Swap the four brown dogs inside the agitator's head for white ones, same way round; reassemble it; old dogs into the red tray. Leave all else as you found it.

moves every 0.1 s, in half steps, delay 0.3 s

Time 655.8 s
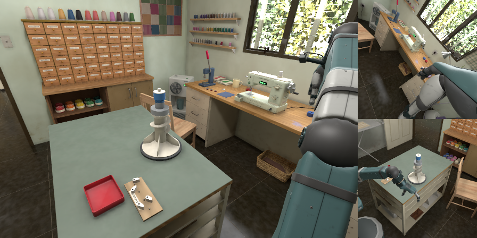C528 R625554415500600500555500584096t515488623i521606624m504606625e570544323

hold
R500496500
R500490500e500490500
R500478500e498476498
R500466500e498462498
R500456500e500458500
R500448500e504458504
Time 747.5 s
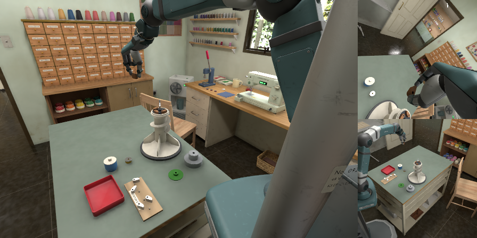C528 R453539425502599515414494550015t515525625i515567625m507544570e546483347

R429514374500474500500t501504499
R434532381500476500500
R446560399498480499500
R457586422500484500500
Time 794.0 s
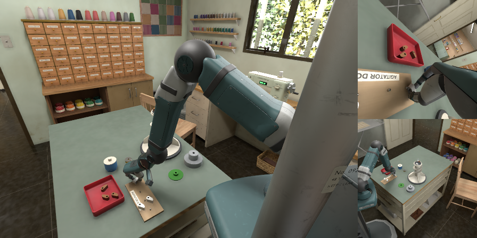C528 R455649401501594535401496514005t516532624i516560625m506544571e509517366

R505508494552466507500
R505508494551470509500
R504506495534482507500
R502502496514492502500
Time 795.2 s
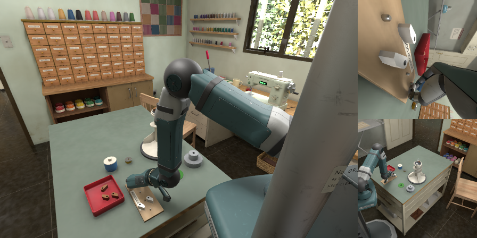C528 R455650400477563574404497474005t515532625i516560626m506544571e503527366

Ri500503500
Ri500502500m500500502
Ri500502500
Rm500500502
Rm500500502
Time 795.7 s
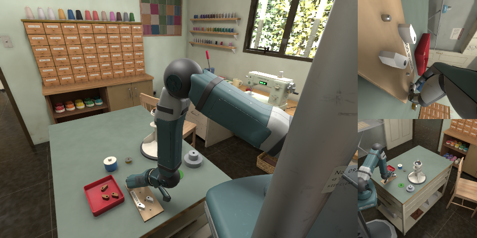C528 R455650400477563574404497474010t515529625i515564626m506544572e503527366

R500498500
R500488500
R500478500
R500468500497502501500
R502466501494504504500
R503472504482512509500
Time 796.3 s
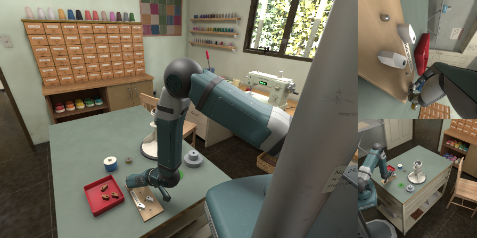C528 R455648400477563574404496474011t515528625i515565626m506544574e504525366

R506484505470522517500
R509494509458532524500
R512496512448540531500
R514496513441546536500
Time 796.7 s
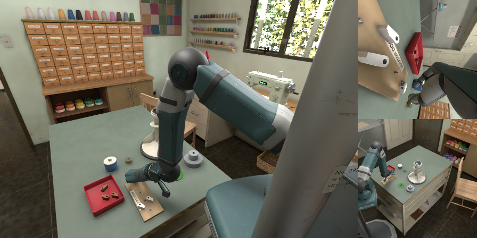C528 R455643400479568570403490480011t515528625i515565626m506544574e507519365

R514494513440548538500
R515496511440548538500
R515496511439548540500
R516498512441548541500
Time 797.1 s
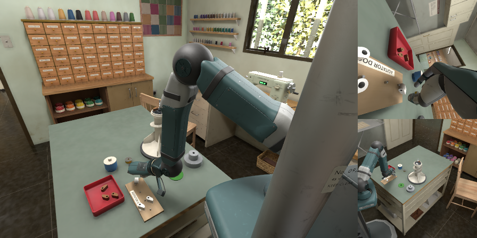C528 R458642401478586547407467517011t515528625i515565626m506544574e510518368

R517500515443548542500
R518502513443548542500
R519502511442548543500
R520502509442548543500
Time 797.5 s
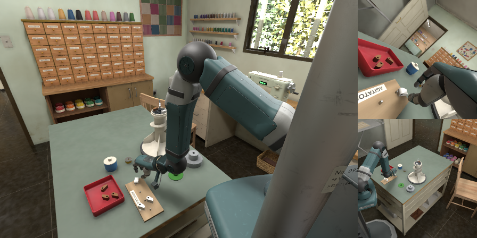C528 R460642403464591519431461561011t515528625i515565626m506544574e512518371

R520502509445546543500
R516502508454540538500
R513502506461532530500
R509502504473522520500
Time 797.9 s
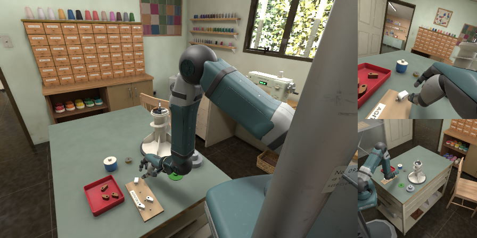C528 R463642404440580499467477592011t515528625i515565626m506544574e513521375

R505500503484514515500
R504500502492506507500
hold
R501500503500500500500
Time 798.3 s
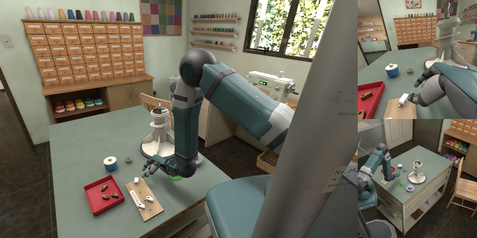C528 R464642405425566494489497599011t515528625i515565626m506544574e512523376

hold
R500500500
hold
hold
hold
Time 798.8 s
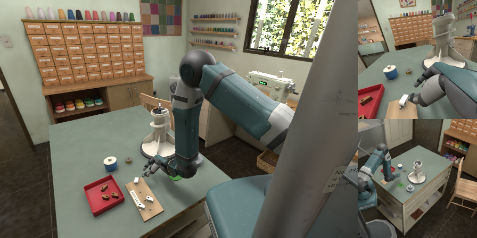C528 R464642405424564495491498600011t515528625i515565626m506544574e513523377

R498498499503496495500t501498500i500502500
R496494500506492487500
R489492499512482475500t500498500
R485490499520472463500
R478490499526460450500
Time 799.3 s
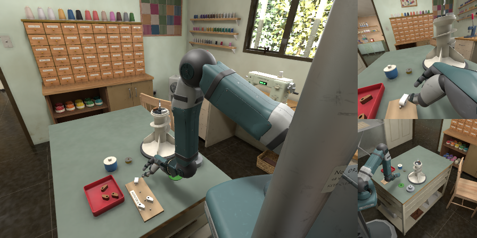C528 R464642405426567494489497599013t515527625i515566626m506544574e513522376

R474490499529450443500
R470490497531442439500
R472490498528440440500
R476490500524444449500
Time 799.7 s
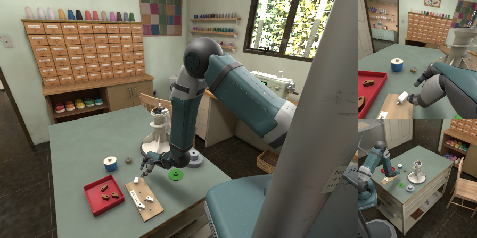C528 R461641405454588491461489591014t515526625i515567626m506544574e516513371

R479492497520450458500
R486496496512462470500
R490498498507476481500
hold
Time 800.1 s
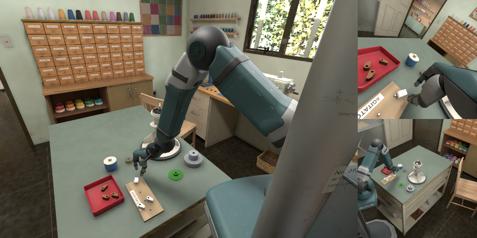C528 R458639405491600497426495567014t515526625i515567626m506544574e517509367

R498500499501496498500
hold
hold
hold
